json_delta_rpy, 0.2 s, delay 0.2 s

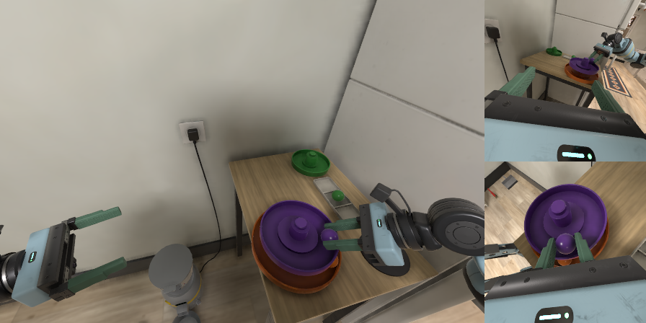R 456 -167 92, 20 71 -68, 96 -27 0, 36. L 366 273 161, 60 -80 -7, -80 -60 0, 110. Base. Camera 213 10 499, 76 9 -64, 12 -99 0

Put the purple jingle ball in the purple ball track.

{"right": {"position": {"x": -0.1, "y": 0.2, "z": -0.9}, "grip": 0.45}}
